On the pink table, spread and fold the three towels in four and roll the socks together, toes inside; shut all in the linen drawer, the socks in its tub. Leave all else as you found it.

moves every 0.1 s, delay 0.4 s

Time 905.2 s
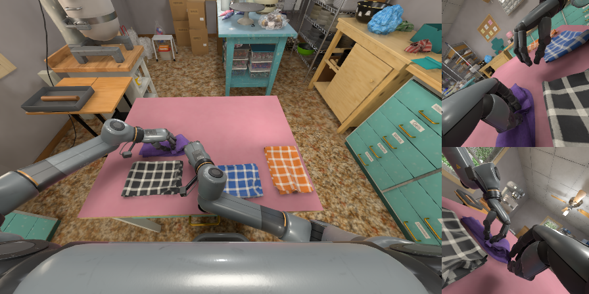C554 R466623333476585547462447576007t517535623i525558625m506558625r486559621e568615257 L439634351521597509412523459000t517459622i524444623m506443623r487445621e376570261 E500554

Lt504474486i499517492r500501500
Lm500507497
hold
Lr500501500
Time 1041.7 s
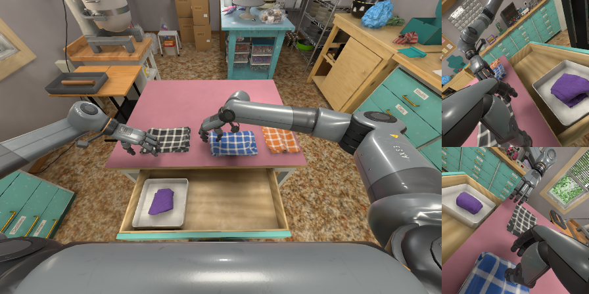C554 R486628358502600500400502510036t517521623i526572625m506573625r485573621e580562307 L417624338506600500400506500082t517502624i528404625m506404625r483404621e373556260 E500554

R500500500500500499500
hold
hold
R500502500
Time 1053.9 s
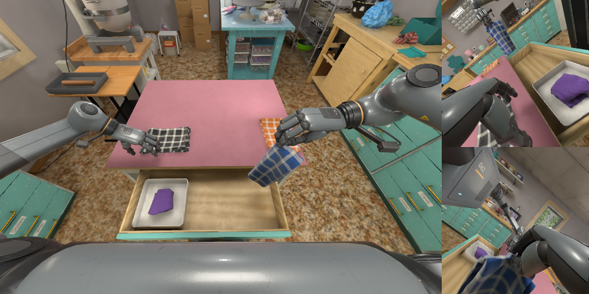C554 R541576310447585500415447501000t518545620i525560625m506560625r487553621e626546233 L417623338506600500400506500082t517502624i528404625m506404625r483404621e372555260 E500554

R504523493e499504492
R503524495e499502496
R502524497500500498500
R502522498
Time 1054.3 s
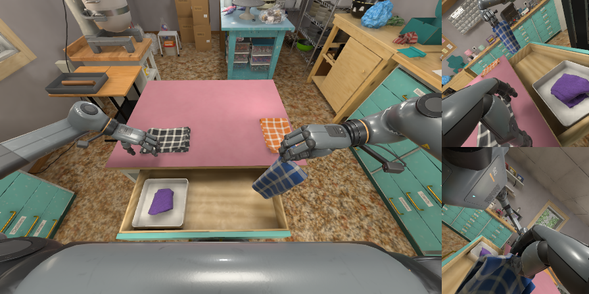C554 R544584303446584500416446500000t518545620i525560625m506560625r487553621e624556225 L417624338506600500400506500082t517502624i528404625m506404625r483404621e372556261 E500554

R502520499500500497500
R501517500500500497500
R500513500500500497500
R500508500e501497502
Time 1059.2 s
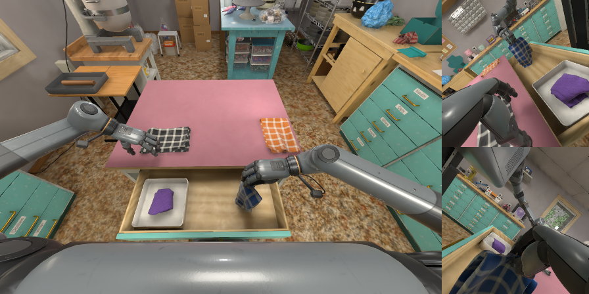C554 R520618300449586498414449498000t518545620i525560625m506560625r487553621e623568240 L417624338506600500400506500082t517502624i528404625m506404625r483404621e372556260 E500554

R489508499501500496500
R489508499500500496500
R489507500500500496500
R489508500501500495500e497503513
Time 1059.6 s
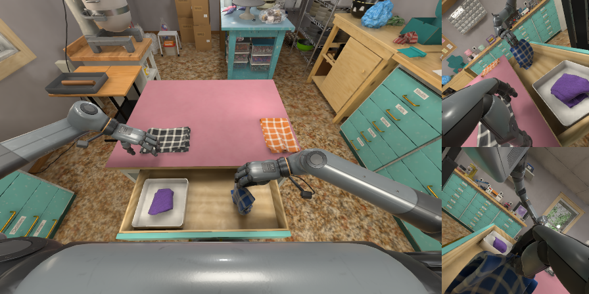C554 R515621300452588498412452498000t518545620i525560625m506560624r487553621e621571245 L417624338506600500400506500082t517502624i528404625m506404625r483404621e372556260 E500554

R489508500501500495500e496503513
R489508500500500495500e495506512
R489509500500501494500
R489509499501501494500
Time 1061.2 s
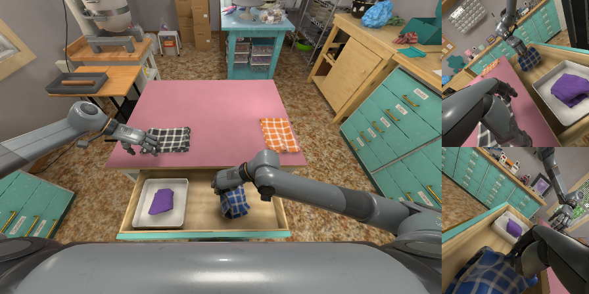C554 R498637300487599499401487499000t518545620i525560625m506560624r487553621e608588262 L417624338506600500400506500082t517502624i528404625m506404625r483404621e373556260 E500554

hold
R498501500
R496502500500500499500
R493503500500500498500
R491503501500500498500
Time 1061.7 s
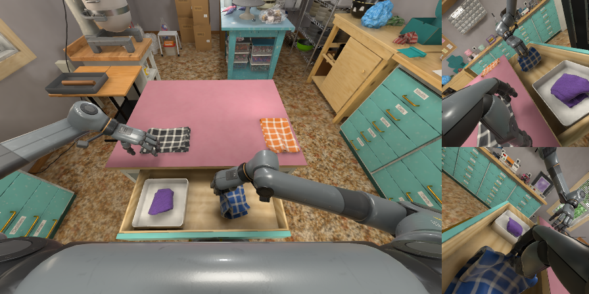C554 R498637299487599500401487499000t518545620i525560625m506560624r487553621e608588262 L417624338506600500400506500082t517502624i528404625m506404625r483404621e373556260 E500554

R489503501500500497500
R489505500500500497500
R489506501500500497500
R488506501500500497500
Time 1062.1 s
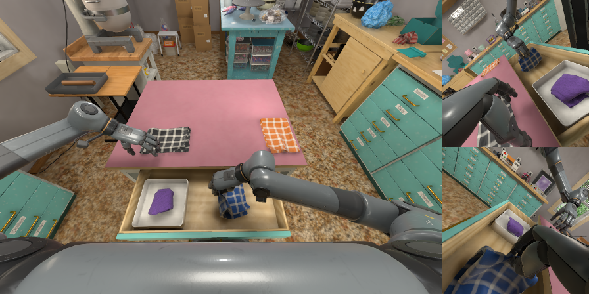C554 R495638300489599499401489499000t518545620i525560625m506560624r487553621e605591264 L417624338506600500400506500082t517502624i528404625m506404625r483404621e372556261 E500554

R488506500501500498500
R489506500501500498500
R490506501500500498500
R490506501500500498500
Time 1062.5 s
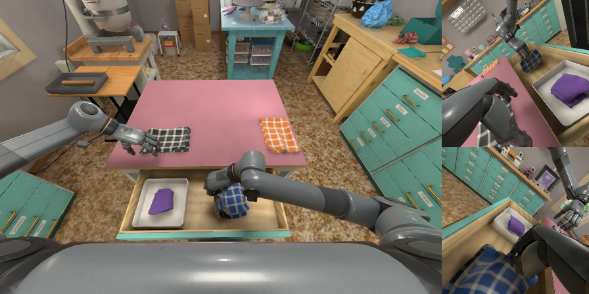C554 R490641300494600499400494499000t518545620i525560625m506560624r487553621e599595268 L417624338506600500400506500082t517502624i528404625m506404625r483404621e372556261 E500554

R490508500500500497500
R490508500
R490507501500500498500
R490508500500500498500
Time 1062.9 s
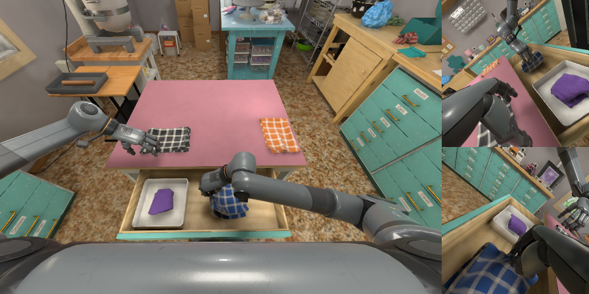C554 R486644300497600499400497499000t518545620i525560625m506560624r487553621e594598270 L417624338506600500400506500082t517502624i528404625m506404625r483404621e372556261 E500554

R491509500500500498500
R491508500500500498500
R491508500
R491509501501500499500
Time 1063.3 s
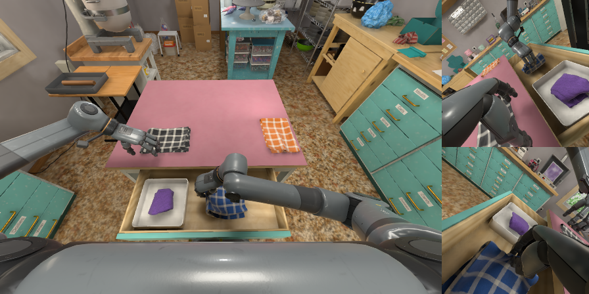C554 R481647300501600499400501499000t518545620i525560625m506560624r487553621e589601272 L417624338506600500400506500082t517502624i528404625m506404625r483404621e372556261 E500554

R491509500501500498500
R492509500500500498500
R493510500500500499500
R494510500500500499500
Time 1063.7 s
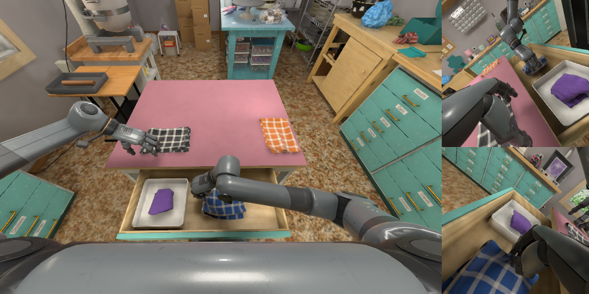C554 R477651301503600500400503499000t518545620i525560625m506560624r487553621e584603274 L417624338506600500400506500082t517502624i528404625m506404625r483404621e373556261 E500554

R495509500500500499500
R496508500500500499500
R497507500500500499500
R498505500
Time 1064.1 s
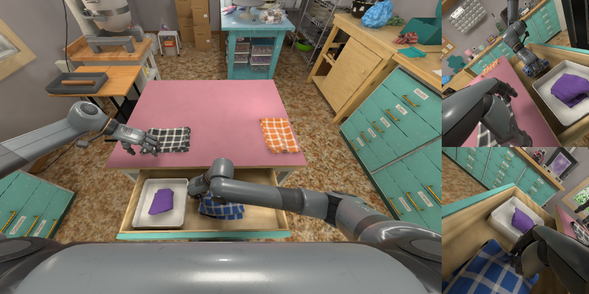C554 R474656301506600499400506499000t518545620i525560625m506560624r487553621e580604275 L417624338506600500400506500082t517502624i528404625m506404625r483404621e373556260 E500554

hold
hold
hold
R500500500
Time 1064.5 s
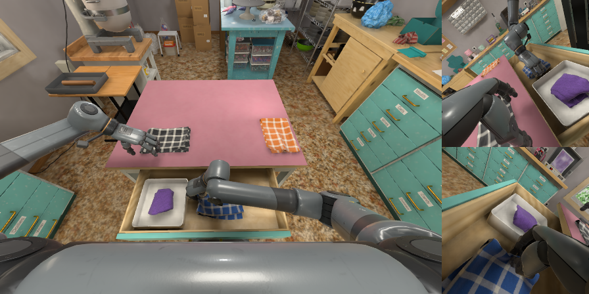C554 R473659301507600499400507499000t518545620i525560625m506560624r487553621e578605275 L417624338506600500400506500082t517502624i528404625m506404625r483404621e373556260 E500554

hold
R500503500
R499505500
R499505500
R499505500
Rt502517492i499484494m500491497r500501500
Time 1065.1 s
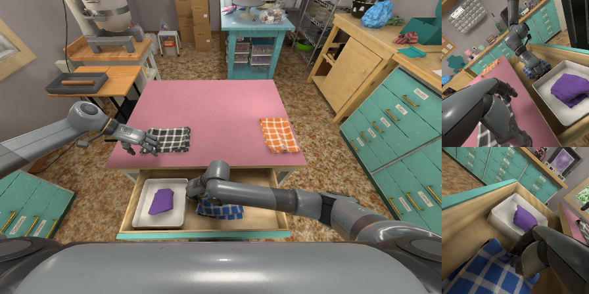C554 R473660301507600499400507499000t518545620i525560625m506560624r487553621e578605275 L417624338506600500400506500082t517502624i528404625m506404625r483404621e373556260 E500554

R500501499t500502499i499493497m500496498r500505500
Rt499489503i500502500m500502500r499508500
R500500500t499489503i500501500m500501500r499506500
R500498500t500483502i501508500m500507500r499508500
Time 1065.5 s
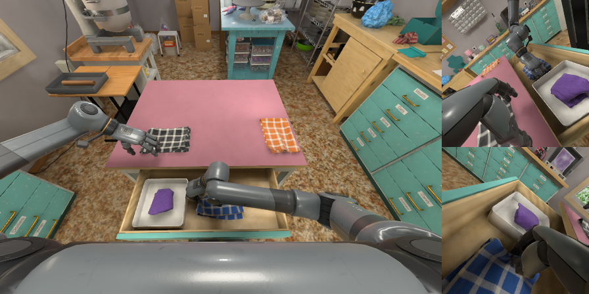C554 R472662301507600499400507499000t518544620i525560625m506560625r487553621e577606275 L417624338506600500400506500082t517502624i528404625m506404625r483404621e373556260 E500554

R500497500t500493501i500502500m500502500r500502500
R500496500t500493500i501506500m500506500r499506500
R500495500t500499500i500502500m500502500r500503500
R500493500t500495500i501506500m500506500r499506500
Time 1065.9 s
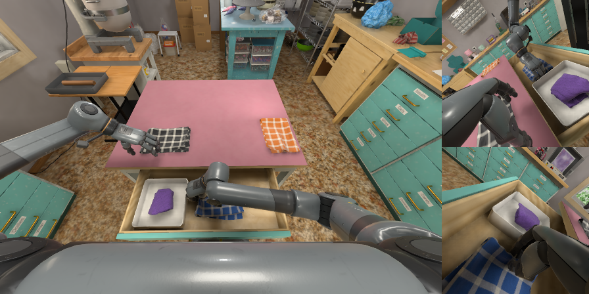C554 R472661301507600499400507499013t517532623i525562625m506562624r486562621e577606274 L417624338506600500400506500082t517502624i528404625m506404625r483404621e373556260 E500554

R500491500t500498500i500502500m500502500r500502500
R500489500t500495500i500505500m500505500r500505500
R500487501
R500486501
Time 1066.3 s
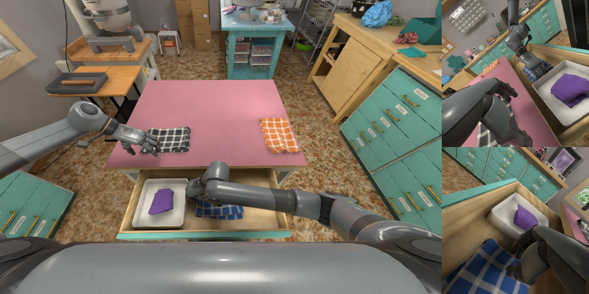C554 R472659301507600500400507499024t517527623i525567624m506567624r486567621e577605275 L417624338506600500400506500082t517502624i528404625m506404625r483404621e373556261 E500554

R501484500500501501500t500498500m500502500r500502500
R501478501500502503500i500501500
R502472502500503504500i500501500
R505468503500504505500
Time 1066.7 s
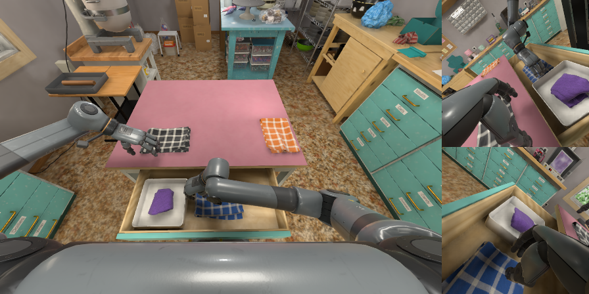C554 R472654301507600499400507499033t517522623i526572624m506572624r485572621e578604276 L417624338506600500400506500082t517502624i528404625m506404625r483404621e373556260 E500554

R508466505500506505500
R513467509500508505500
R518470514501510505500
R522474517501511505500
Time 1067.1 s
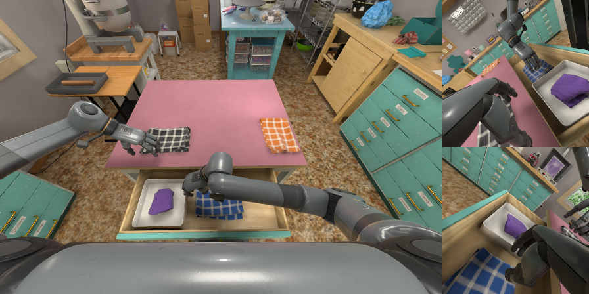C554 R473642302501600500400501504035t517521623i526573624m506573624r485573621e582603276 L417624338506600500400506500082t517502624i528404625m506404625r483404621e373556261 E500554

R525477518501511504500
R527482520501511502500
R528487521500512501500
R529490521500513501500
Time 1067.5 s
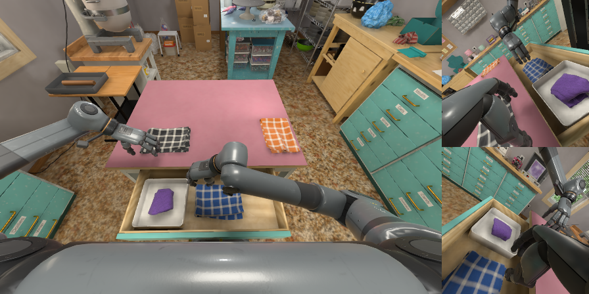C554 R481628307493600501402493518035t517521623i526573624m506573624r485573621e590600272 L417624338506600500400506500082t517502624i528404625m506404625r483404621e373556261 E500554

R531493521500512500500
R532494521501512499500
R532495520501512500500
R532496520500512500500
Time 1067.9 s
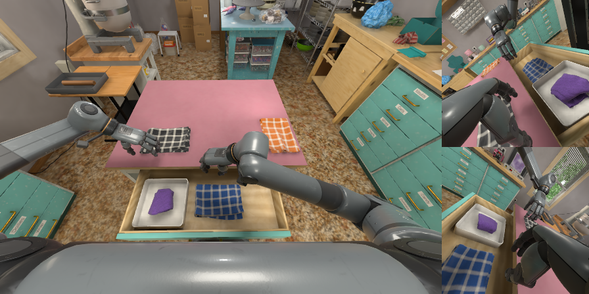C554 R493621317490599503407490536035t517521623i526573624m506573624r485573621e598597267 L417624338506600500400506500082t517502624i528404625m506404625r483404621e373556260 E500554

R532496520500512499500
R532497521500511499500
R532497521500511500500
R531498521501512500500
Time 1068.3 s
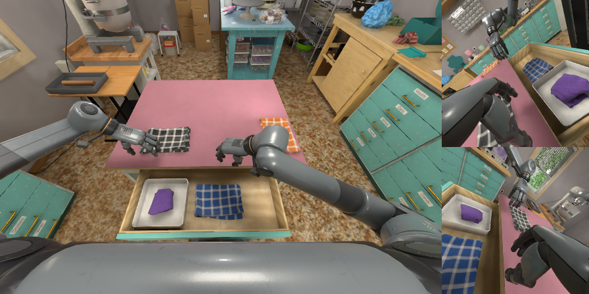C554 R507619326491599505415490552035t517521623i526573624m506573624r485573621e605593262 L417624338506600500400506500082t517502624i528404625m506404625r483404621e372556261 E500554

R529498521501511499500
R519499514500507499500
hold
hold
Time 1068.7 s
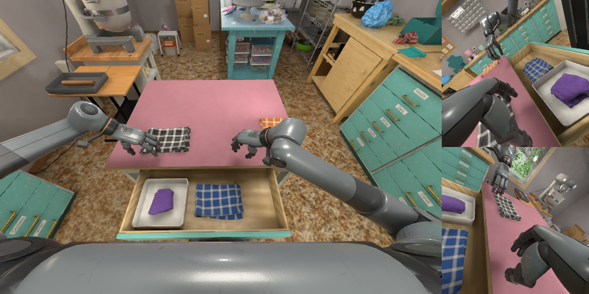C554 R521618335492599507426490566035t517521623i526573624m506573624r485573621e609589257 L417624338506600500400506500082t517502624i528404625m506404625r483404621e372556260 E500554

R500500500
Lt500499500i500501500m500501500r500501500
R505500504500502500500 L499500502t500497500
R509500508500504500500 L497500505t500499500
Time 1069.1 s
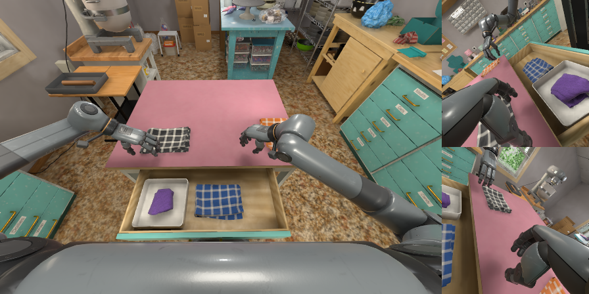C554 R526618339493600507430490571035t517521623i526573624m506573624r485573621e610588257 L417624338506600500400506500082t517502624i528404625m506404625r483404621e373556260 E500554

R515500514500506500500 L496500507t500498500r500503500
R520500519500507500500 L495500509t500490501i500505501m500504500r500505500
R523501523499509500500 L493500512t499497500i500503500r500503500
R525501525499510499500 L493500513500500501500t499497500m500505500r500504500
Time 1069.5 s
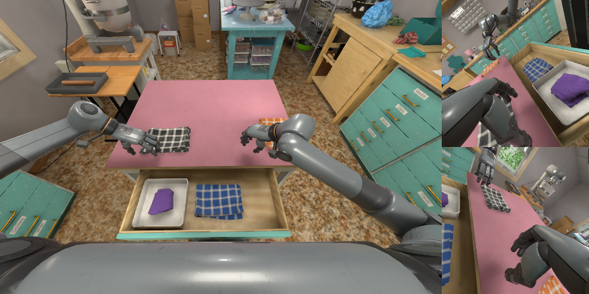C554 R528618341493600507432490573035t517521623i526573624m506573624r485573621e610588257 L417624339506600500400506500079t517500624i528405625m506404625r483404621e373556261 E500554

R525501527499511499500 L493500514t500499499i500501499m500505500r500504500
R525502528499511499500 L493501514i500502500m500505500r500504500
R524502528500511499500 L493500514500501501500t500497500i500503500m500505500r500504500
R524502528500511499500 L493500514t500495500i499506500m500505500r500504500
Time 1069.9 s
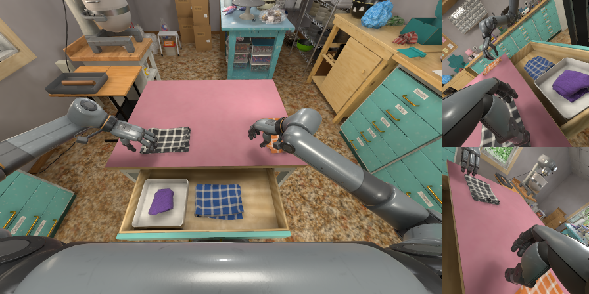C554 R538618351495600507442491581035t517521623i526573624m506573624r485573621e610587258 L414624344505600500400505500071t517496624i528408625m506408625r483409621e374558265 E500554

R523502529499511499500 L493500513t500498500i500503500m500501500r500504500
R522503530499511499500 L493500513t500491500i500503500m500502500r500504500
R521503530499511499500 L494501514t500499500i500500499m500502500r500501500
R521504530499511499500 L494501515t500496500i499506500m500505500r500505500
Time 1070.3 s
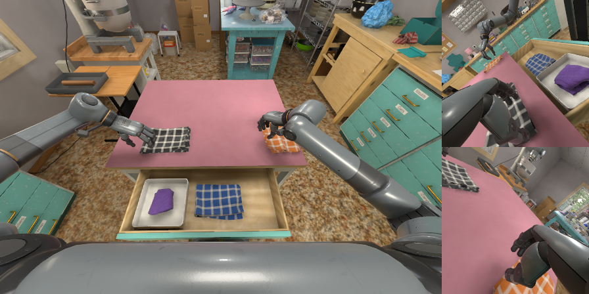C554 R549619363497600506457493590035t517521623i526573624m506573624r485573621e608587263 L411624350504600500400504501062t517492624i527412625m506415625r484414621e377561271 E500554

R521505531499511499500 L495501514500500501500t500497500i500505500m500505500r500505500
R520506531499511499500 L495503514i500505500m500505500r500505500
R518508531498510499500 L496505513501500501500t500496500i500505500m500505500r500505500
R517511530498510499500 L496507512t500497500i500505500m500505500r500505500
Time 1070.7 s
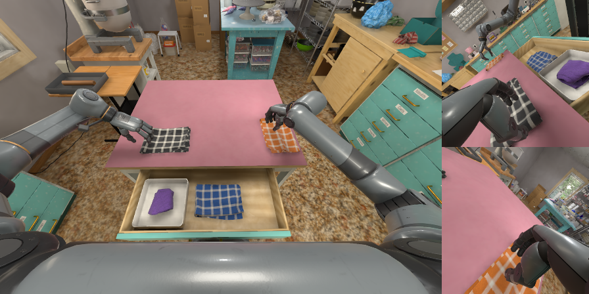C554 R559620377499600504473496596035t517521623i526573624m506573624r485573621e605587271 L408624356505600500400505501054t517487624i527415625m506418625r484418621e380563276 E500554

R514513527498510499500 L497509510500500501500t500497500i500505500
R511513523498508499500 L498508508t500496500
R508511518499506499500 L498505507t501486498i499507499m500504499
R505507512499504499500 L498504504t499500500i500501500m500501500
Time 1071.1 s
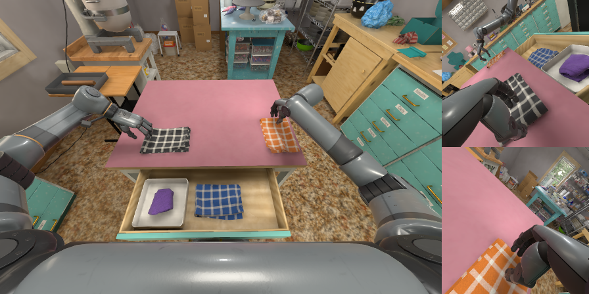C554 R567624391500600500488500599035t517521623i526573624m506573624r485573621e598586281 L406626362504600500400504501043t517483624i526423625m506424625r485425621e385565282 E500554

R503503506 L500503502t500502500i500501500
Li500499500
L500499500
hold
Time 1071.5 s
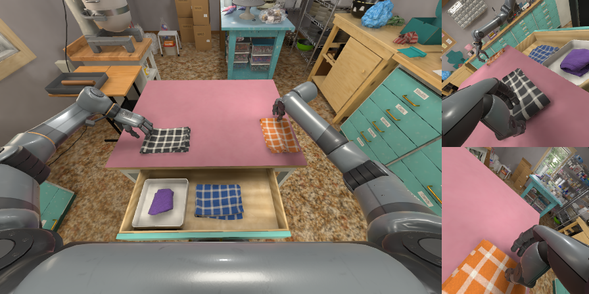C554 R571629399501600496498504600035t517521623i526573624m506573624r485573621e592585288 L405629365503600500400503501030t517474623i526428624m506428624r485426621e388566286 E500554

hold
hold
R500502500 L500502500
R500505499 L500505500
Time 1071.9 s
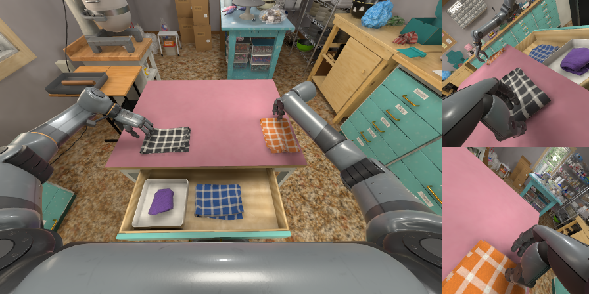C554 R571629399501600497498503600035t517521623i526573624m506573624r485573621e591585289 L405630365503600500400503501036t517479623i526427624m506427625r485426621e388566286 E500554

R500508499 L501508499500500499500
R500509500 L501509500
R500509500 L500509500500500499500
R500510500 L501509500500500499500
R500510500 L501509500500500499500
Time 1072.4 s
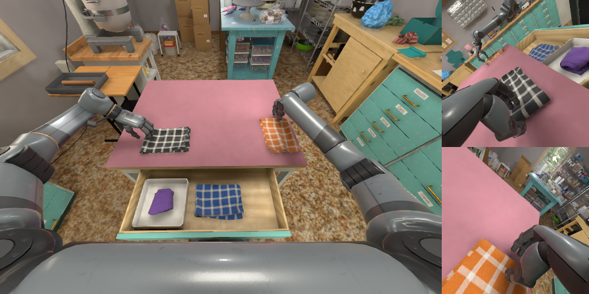C554 R571631399501600497498503600035t517521623i526573624m506573624r485573621e591585288 L405632365504600500400504501036t517479623i526427624m506427625r485426621e389567287 E500554

R499509499 L501509500
R499508499 L500508499500500499500
L500509499t499500500
R499508500t501499500 L500507500
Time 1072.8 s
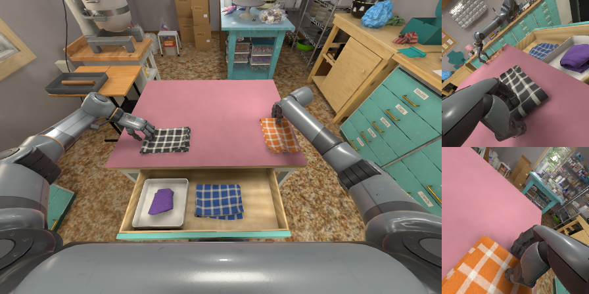C554 R571636399501600497499503600035t517521623i526573624m506573624r485573621e590587288 L405636365505600500400505501036t517479623i526427624m506427625r485426621e391569288 E500554

L500506500
R499507500t501498501 L500505500t500500501
R499506499i500501501 Li500499501
R500505499 Lm500499500
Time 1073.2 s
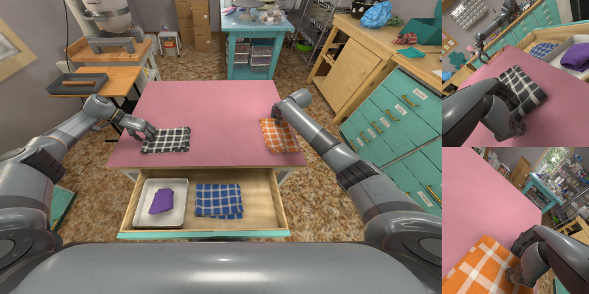C554 R571636400501600498499502600035t516521623i526573624m506573624r485573621e589587289 L405636366506600500400506500036t517480623i526428624m506427624r485426621e391570289 E500554

L500504500
hold
Li500500499
hold
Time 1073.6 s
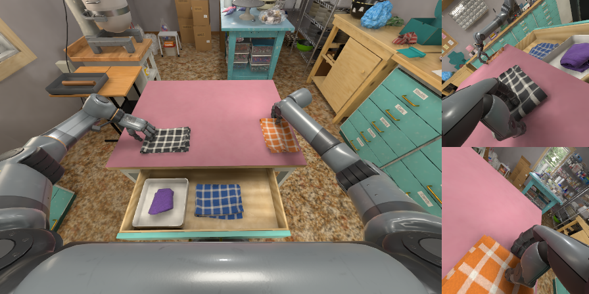C554 R571636400501600497499503600035t517521624i526573625m506573624r485573621e590587289 L405636366506600500400506500036t517480624i526427625m506427624r485426621e391570288 E500554

Rt501498500
hold
Rt501501500i500499500m500498500r500498500 Lt500498500i500501500m500502500r500503500
R499505499t500504500i500497500m500499500r501494500 Lt500496499i500500501m500501500r500505500
R499505498t501510498i500494499m500498499 L501504500t501489498i500504500m500502500
R499505497t502520495i499488497m500495498r500495500 L502504500t502478495i499510498m500505499r500503500
R500505497t502521495i499487497m500494499 L503503500t502475493i499512497m500506498
